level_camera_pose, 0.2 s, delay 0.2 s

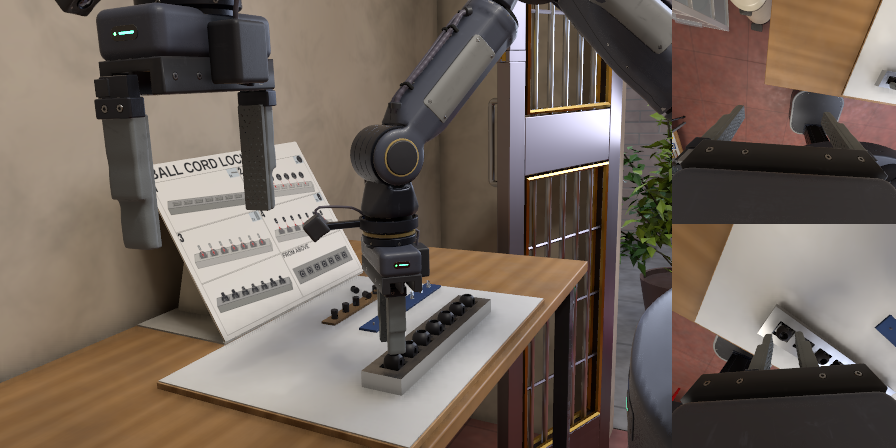R 54 301 759, 0 100 0, -17 0 99, 31. L -87 72 418, 0 100 0, 45 0 89, 110. Camera 369, -1 20 98, 100 5 0
R513575440500600500483500599031 L478518354500600500545500589110

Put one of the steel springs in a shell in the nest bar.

R514575440500600500432500573031
